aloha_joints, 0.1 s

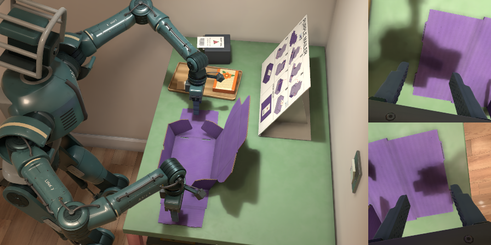R joints 83 47 -82 90 88 -91 43, 511 -241 53, 1 6 -100, -1 -100 -6, 60. L joints 109 43 -123 89 108 -70 39, 510 247 38, 0 -6 -100, 0 -100 6, 60. Torso joints 351. Base. Camera 713 -1127 1391, -13 68 -72, 99 15 -3
[1.910, 0.751, -2.140, 1.561, 1.884, -1.214, 0.675, 0.54, 1.457, 0.818, -1.426, 1.572, 1.531, -1.584, 0.758, 0.54, 0.351, 0.000, 0.000, 0.000]

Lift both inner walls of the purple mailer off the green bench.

[1.908, 0.751, -2.141, 1.561, 1.883, -1.213, 0.675, 0.54, 1.433, 0.852, -1.437, 1.568, 1.528, -1.550, 0.719, 0.54, 0.352, 0.000, 0.000, 0.000]
